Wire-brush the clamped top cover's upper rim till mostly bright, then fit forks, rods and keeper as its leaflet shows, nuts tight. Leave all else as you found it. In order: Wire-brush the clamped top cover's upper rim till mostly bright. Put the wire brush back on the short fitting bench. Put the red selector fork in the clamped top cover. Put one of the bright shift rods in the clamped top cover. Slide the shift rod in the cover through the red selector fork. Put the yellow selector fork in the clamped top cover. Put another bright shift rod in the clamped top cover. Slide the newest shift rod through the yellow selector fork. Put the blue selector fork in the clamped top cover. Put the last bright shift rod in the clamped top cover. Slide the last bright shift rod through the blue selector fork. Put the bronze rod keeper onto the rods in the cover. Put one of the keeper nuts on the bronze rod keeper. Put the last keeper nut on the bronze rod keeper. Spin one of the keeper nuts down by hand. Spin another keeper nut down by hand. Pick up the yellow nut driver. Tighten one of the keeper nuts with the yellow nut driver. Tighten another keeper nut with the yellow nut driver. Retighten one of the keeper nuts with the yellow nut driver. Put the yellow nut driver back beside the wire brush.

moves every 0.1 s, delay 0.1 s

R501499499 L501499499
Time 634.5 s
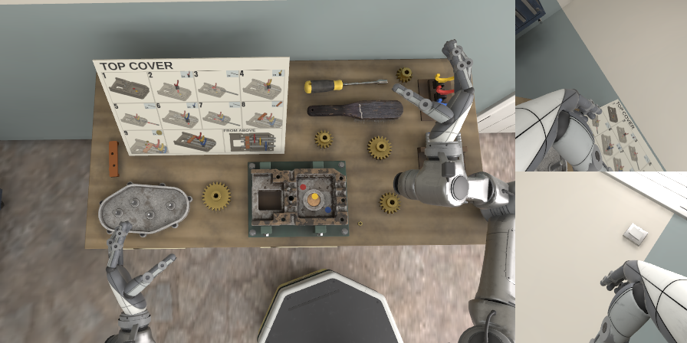C580 R579678332438486577578480560104t509490633i525612635m507613635r489613631e654748275 L439713249554491584584497446104t509510633i525388635m507387635r489387631e418716110

R501498499 L501497499
R501495499e500497500 L501494499e499496501
R501491499e500492500 L501491499e499491502
R501487499e500488500 L501487499e499487502
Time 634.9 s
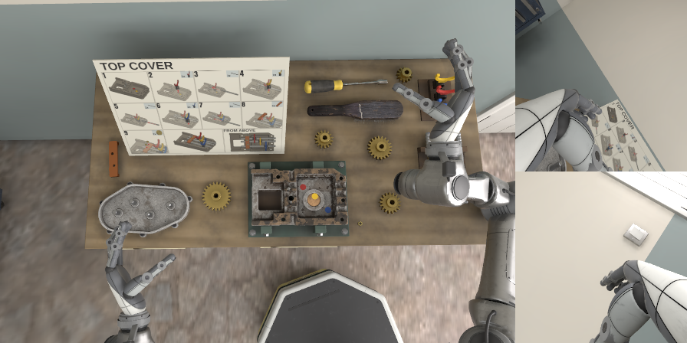C580 R579676332438486577578480560104t509490633i525612635m507613635r489613631e654747275 L439711249554491584584497446104t509510633i525388635m507387635r489387631e418715110

R501483499e500484500 L501483499e499483501
R502479499e499481500 L501478499e499480501
R502476499e499478501 L501475499e500476501
R501475499e498479502 L501475498e500476501
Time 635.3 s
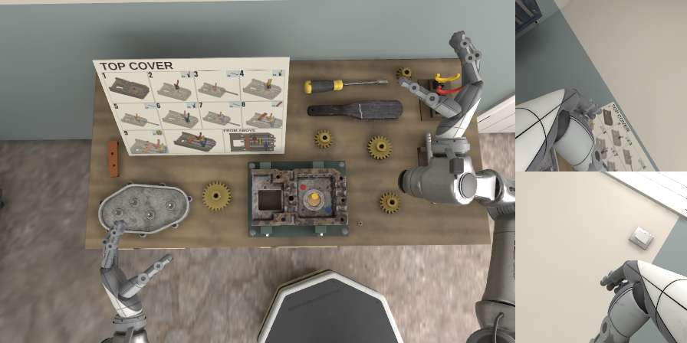C580 R579669332438486577578480560104t509490633i525612635m507613635r489613631e654740275 L439704250554491584584497446104t509510633i525388635m507387635r489387631e418708110

R501476499e498479501 L501476499e500477501
R501477499e499479500 L501476499e499477502
R502478499e500478499 L502476499e499478502
R502477499e500477500 L502476499e499477501
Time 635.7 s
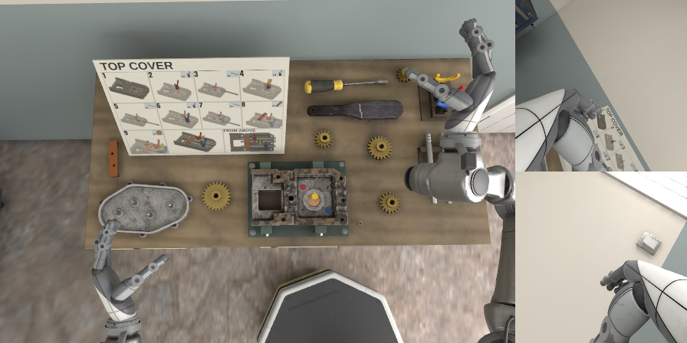C580 R578659332438486577578480560104t509490633i525612635m507613635r489613631e654731275 L439694250554491584584497446104t509510633i525388635m507387635r489387631e418698110

R501478499e500479500 L501478499e499478501
R501478500e499479500 L501478499e500478501
R501477500e499479500 L501477499e500478501
R502476499e499478500 L501475499e500476501
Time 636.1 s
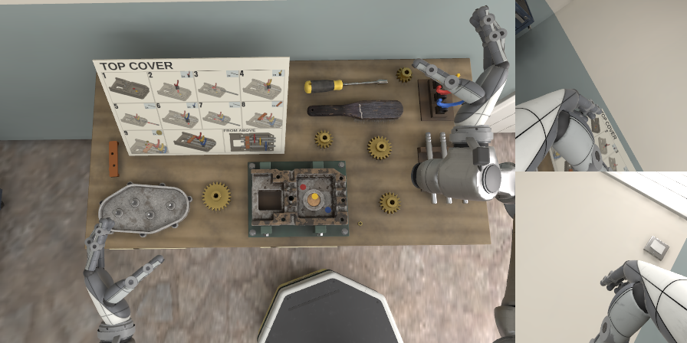C580 R578650332438486577578480560104t509490633i525612635m507613635r489613631e654722275 L439685250554491584584497446104t509510633i525388635m507387635r489387631e418689110

R502477499e500478500 L501477498e500477501
R501479499e500479500 L501478498e500479501
R501479499e500480500 L501479499e499480502
R501478499e499479500 L501477499e499478502
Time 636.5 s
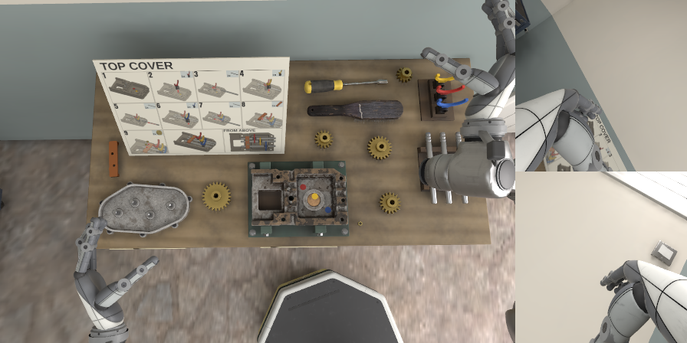C580 R579642332438486577578480560104t509490633i525612635m507613635r489613631e654713275 L439677249554491584584497446104t509510633i525388635m507387635r489387631e418680110

R502476499e499478500 L501475499e499476502
R502477499e500478500 L502476499e499477502
R502479499e500480500 L502478499e499479502
R501480499e499481500 L501479499e499480502
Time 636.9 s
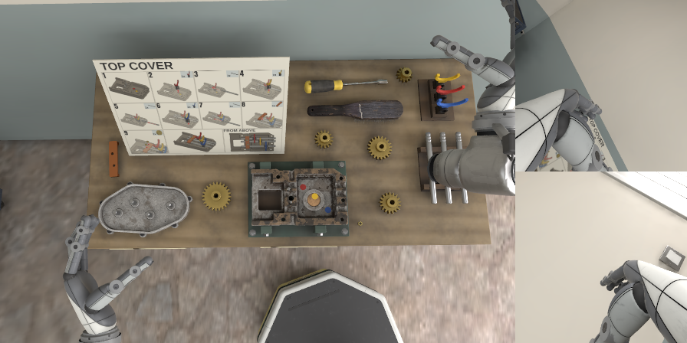C580 R579631332438486577578480560104t509490633i525612635m507613635r489613631e654703275 L439666250554491584584497446104t509510633i525388635m507387635r489387631e418671110

R501478499e499480500 L501478499e499479501
R501477499e499478500 L501477498e499478501
R502476499e499477500 L501475498e500476501
R502477499e500478500 L502476498e499476502
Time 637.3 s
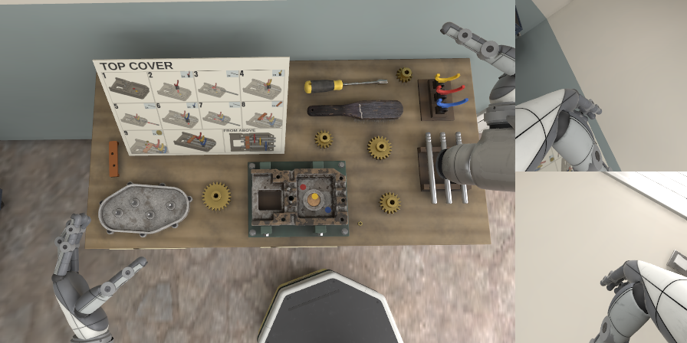C580 R578622332438486577578480560104t509490633i525612635m507613635r489613631e654695275 L439657249554491584584497446104t509510633i525388635m507387635r489387631e418662110

R502478499e500479500 L502478499e499478502
R501478499e499479500 L501478499e499479502
R501477499e499478500 L501476499e499477502
R501476499e499477500 L501475499e499476502
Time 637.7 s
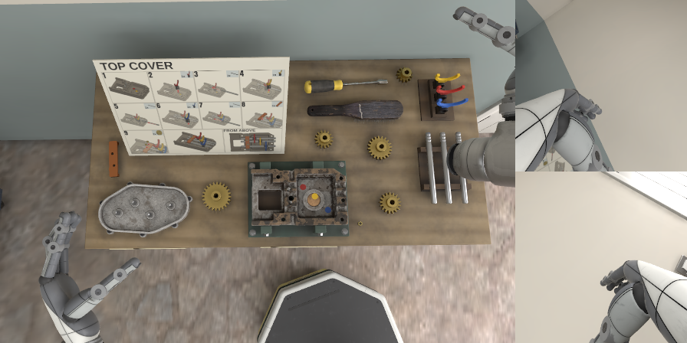C580 R578613332438486577578480560104t509490633i525612635m507613635r489613631e654685275 L439648250554491584584497446104t509510633i525388635m507387635r489387631e418653110

R502476499e500477500 L502476499e499476502
R502477499e500478500 L502477498e499478502
R502481499e501480499 L501480498e499480502
R501485499e501483498 L501484499e499484502
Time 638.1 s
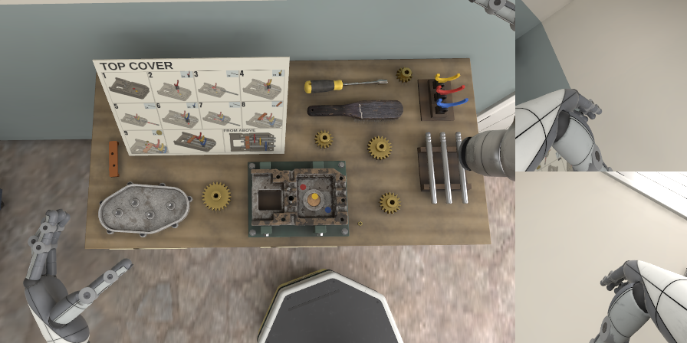C580 R579605332438486577578480560104t509490633i525612635m507613635r489613631e654676275 L439640249554491584584497446104t509510633i525388635m507387635r489387631e418643110

R501488499e500488499 L501488499e499488502
R501492499e499493500 L501492499
hold
hold
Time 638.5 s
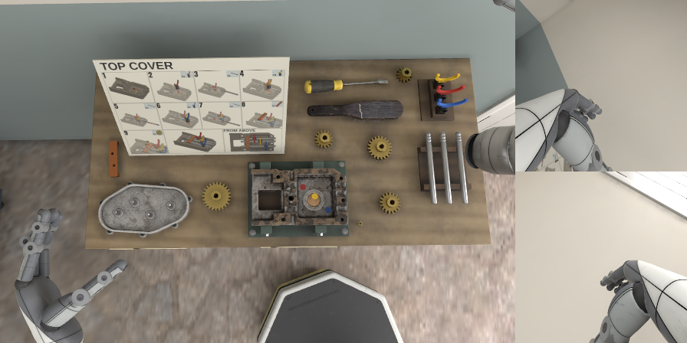C580 R578600332438486577578480560104t509490633i525612635m507613635r489613631e654670275 L439635249554491584584497446104t509510633i525388635m507387635r489387631e418638110

hold
hold
B501501499
B505508492
B511519481
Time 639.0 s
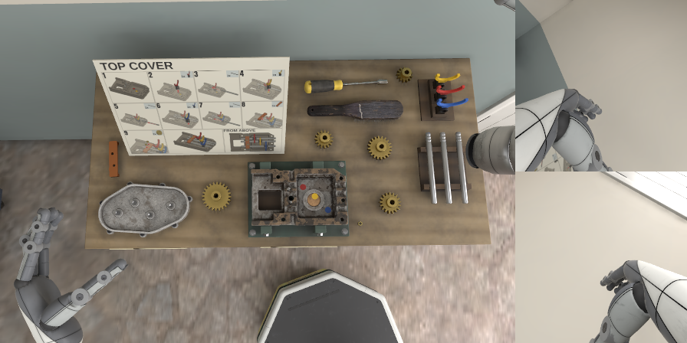C580 R579600332438486577578480559104t509490633i525612635m507613635r489613631e654670275 L439635250554491584584497445104t509510633i525388635m507387635r489387631e418638110

B519531469
B525540460
B531548452
B533552448
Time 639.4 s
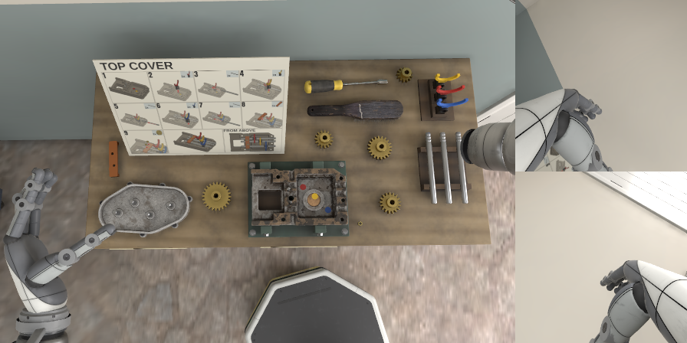C580 R581600334445486583583480552104t509490633i525612635m507613635r489613631e651670270 L434635265562491578578497438104t509510633i525388635m507387635r489387631e402638126

B535554445
B534553446
B532549450
L503498498 B527543457
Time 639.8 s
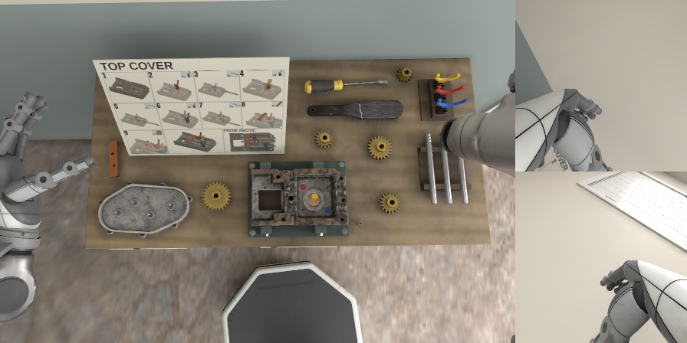C580 R582600337459486590590480538104t509490633i525612635m507613635r489613631e643670262 L427635291573491567567497426104t509510633i525388635m507387635r489387631e374638158

B521534466
B514522478
B506510490
hold
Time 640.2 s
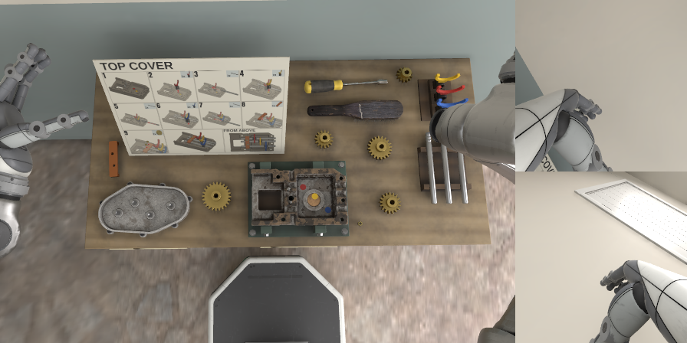C580 R583600338466486593593480531104t509490633i525612635m507613635r489613631e637670258 L425635306579491561561497421104t509510633i525388635m507387635r489387631e359638181

hold
hold
hold
hold
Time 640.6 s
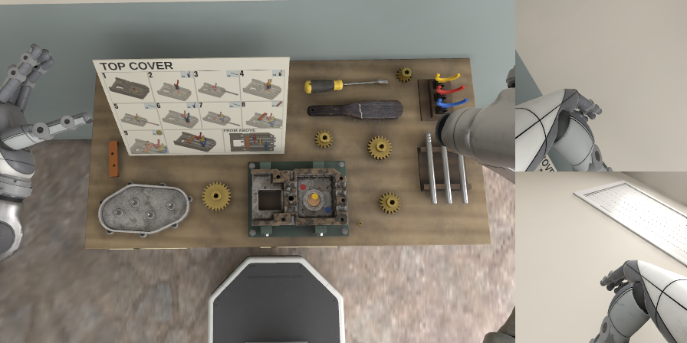C580 R586600337467486593593480530104t509490633i525612635m507613635r489613631e637670258 L427634305579491561561498421104t509510633i525388635m507387635r489387631e359638182

hold
hold
hold
hold
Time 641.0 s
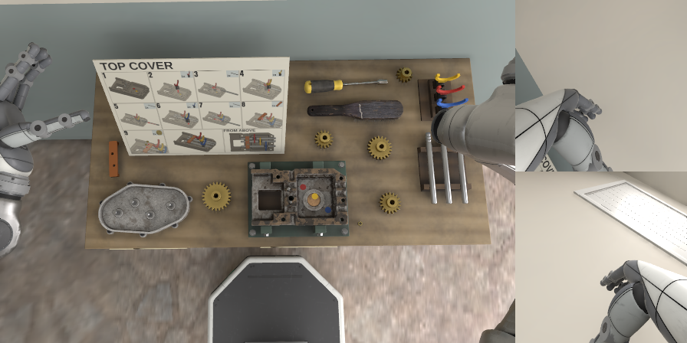C580 R584600338467486593593480530104t509490633i525612635m507613635r489613631e637670258 L425635306579491561561497421104t509510633i525388635m507387635r489387631e359638182

hold
Rm500499500
Ri498500500m499487501r500493501
Ri495500500m498454486r499465497
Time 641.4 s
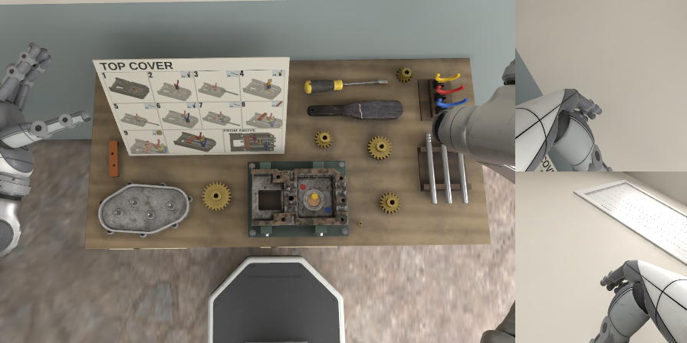C580 R585600338467486593593480530104t509490633i525612635m507613635r489613631e637670258 L426635306579491561561497421104t509510633i525388635m507387635r489387631e359638182

Ri493500499m499443464r500435471
Ri494500499m501454452r500443448
Rm501480464r503471447
Rr501494473
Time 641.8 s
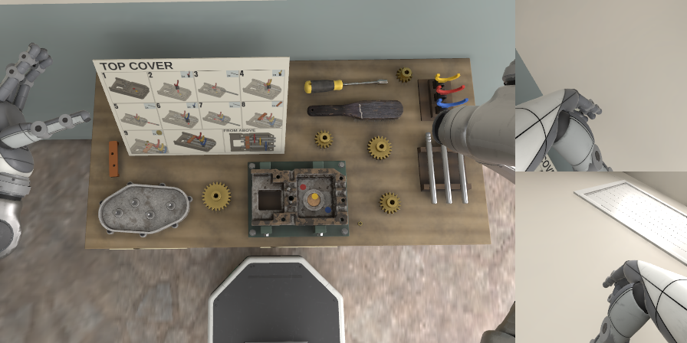C580 R585600338467486593593480530074t509490633i517612634m506549594r489545591e637670258 L426635306579491561561497421104t509510633i525388635m507387635r489387631e359638182

Rm501498493r501499492
Rm501500495r500500496
hold
hold
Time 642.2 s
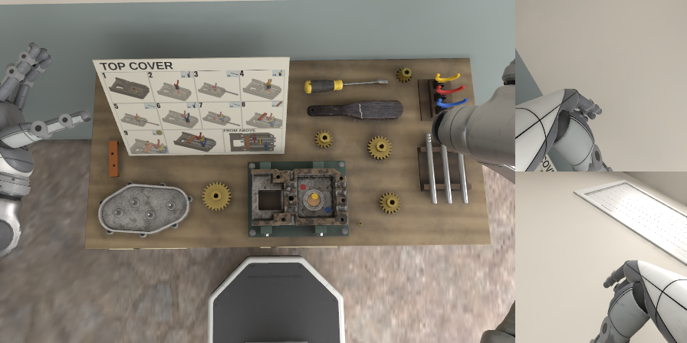C580 R585600338467486593593480530073t509490633i517612634m507547581r489543573e637670258 L426635306579491561561497421104t509510633i525388635m507387635r489387631e359638182

R500513499495499494500t500503501i499495502
R499527499490498487500t501506501i500490502e517497484
R499540499486498480500t502509500i500487501e524493477
R499546499483497477500t502510500i500489500e525489476
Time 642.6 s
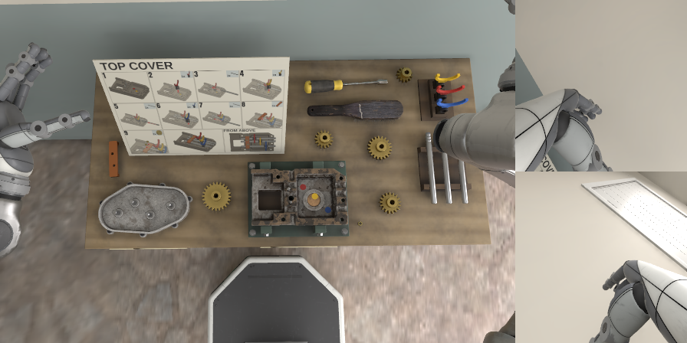C580 R584608338464499593590472534065t509495634i516604636m507547580r489543572e640670255 L426635306579491561561497421104t509510633i525388635m507387635r489387631e359638182

R498551500481497475500t502510500i500491500e522487479
R496551500481497475500t502510500i500496500e518486484
R495552501481497475500t501504500i500496500e513485489
R495552502481497475500t501504500i500497500e509485494
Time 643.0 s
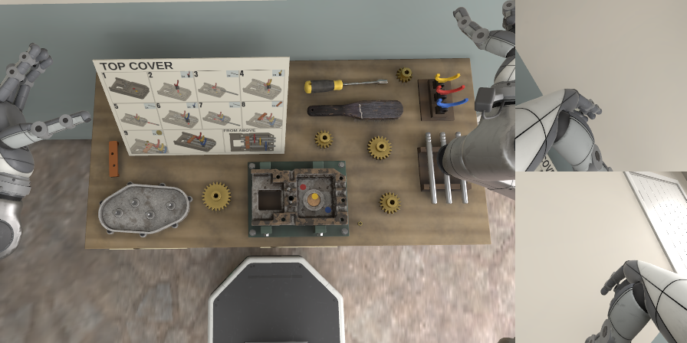C580 R582631338467535588575452547047t512507634i516594636m507547580r489543572e649665246 L426635306579491561561497421104t509510633i525388635m507387635r489387631e359638182

R495551501481497475500t500503500i500497500e505486499
R494551501481497475500t501518499i501484499m500500498r500500498e500489505
R494551502481497475500t500501500i500499500m499500500r500500499e495492510
R494552502480497475500t500498500m500500501r500500501e491496514
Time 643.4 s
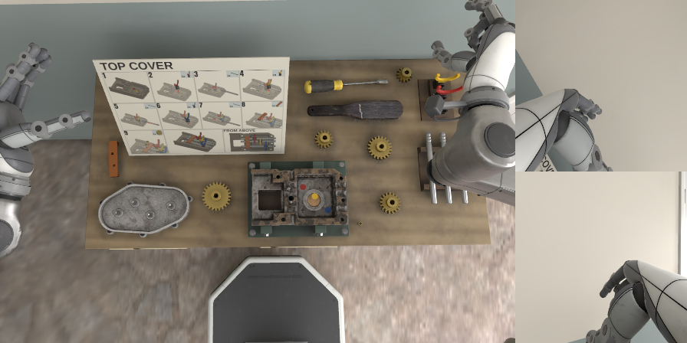C580 R580654339483566573553444563031t513517634i517583635m507547579r489543571e651660245 L426635306579491561561497421104t509510633i525388635m507387635r489387631e359638182

R493553502480497475500m500500501r500500501e488499517
R493553502481497476500e485501519
R493553502481497476500t500499500e481502522
R493554502481497475500e479505523
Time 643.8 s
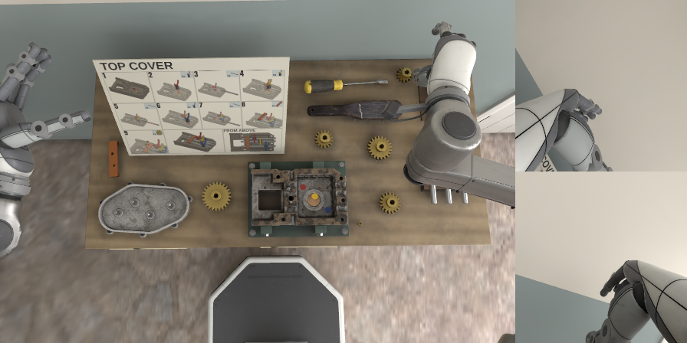C580 R579678339508585552531448580041t512512634i516590636m507547580r489543571e646660252 L426635306579491561561497421104t509510633i525388635m507387635r489387631e359638182

R493554503481497475500e474508525
R492555503481497475500e471510525
R492555502481497475500e468511525
R492556502482497476500e465513524
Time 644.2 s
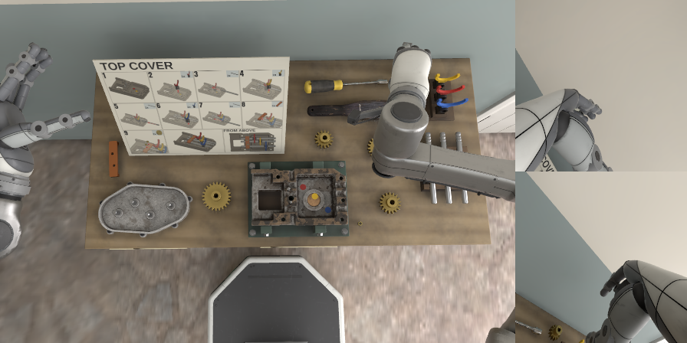C580 R577698340535588531513462592041t512511634i516590636m507547580r489543571e636663262 L426635306579491561561497421104t509510633i525388635m507387635r489387631e359638182

R492556502482497476500e462514523
R493556502482497476500
R494553501484497478500
R495549501487498483500
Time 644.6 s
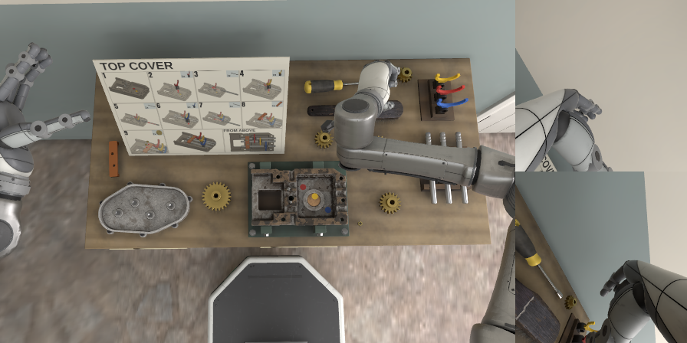C580 R574725341567573509498489599041t512511634i516590636m507547580r489543571e621669271 L426635306579491561561497421104t509510633i525388635m507387635r489387631e359638182

R498539500492499490500e474516506
R500528499497499496500e485511502
R501515498499499499500
hold
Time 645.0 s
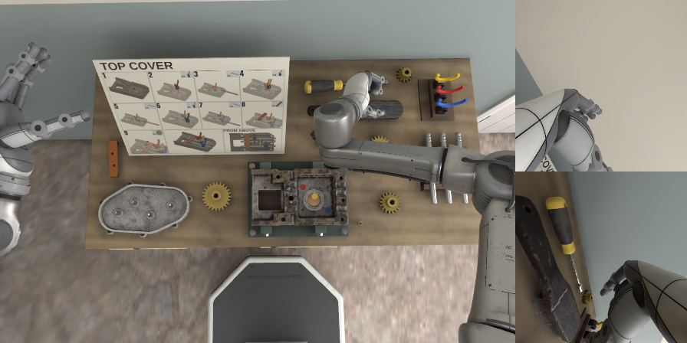C580 R574739341577564503496500600041t512511634i516590636m507547580r489543571e610675274 L426635306579491561561497421104t509510633i525388635m507387635r489387631e359638182

hold
hold
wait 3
R502498499
hold
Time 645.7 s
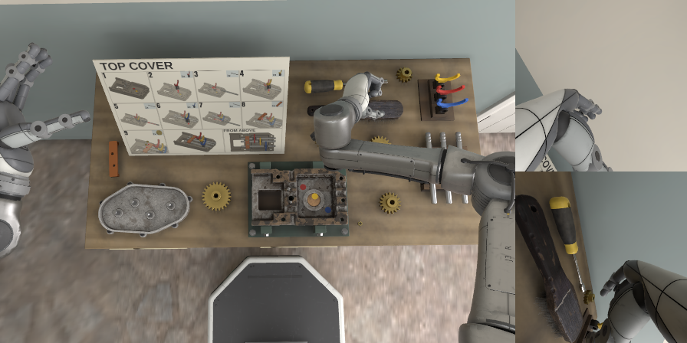C580 R574740341577564503496500600041t512511634i516590636m507547580r489543571e610676274 L426635306579491561561497421104t509510633i525388635m507387635r489387631e359638182

hold
hold
R504509497
R506519496
R506524496
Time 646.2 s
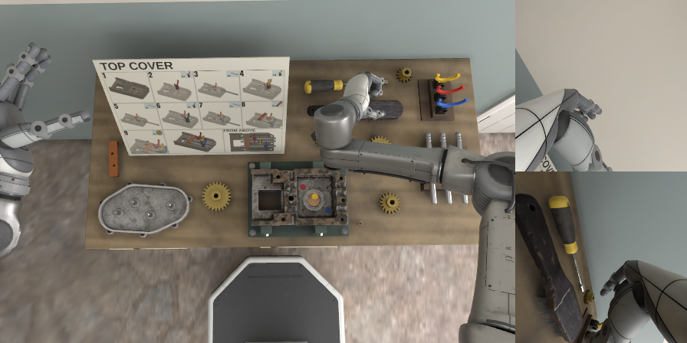C580 R574741340577564503496500600041t512511634i516590636m507547580r489543571e610676273 L426635306579491561561497421104t509510633i525388635m507387635r489387631e359638182

R505522497
R503520497
R502516498
R501509499
